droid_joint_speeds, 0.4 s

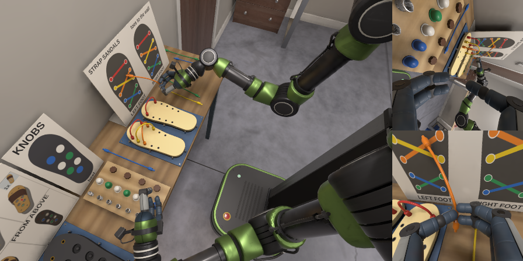R joints 6 4 100 60 -72 44, 657 -154 899, 85 19 -50, 22 -97 1, 0, tips 0 -9 130, 12 6 131, -12 7 131. L joints 43 -1 100 105 -100 110, 463 274 943, 37 -81 -45, 33 -34 88, 26, tips 0 22 129, 12 -21 131, -12 -21 130. Torso joints 597. Base. Camera 303 363 1586, 16 -46 -87, -93 -37 3

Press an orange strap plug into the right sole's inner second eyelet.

[-0.48, -0.24, 0.01, 0.23, 0.65, -0.61, 1.00, 0.000, 0.000, 0.000, 0.000, 0.000, 0.000, 0.000, 0.000, 0.000, 0.00, 0.00, 0.00, 0.00, 0.00, 0.00, 0.80, 0.000, 0.000, 0.000, 0.000, 0.000, 0.000, 0.000, 0.000, 0.000, 0.000, 0.000, 0.000, 0.000]
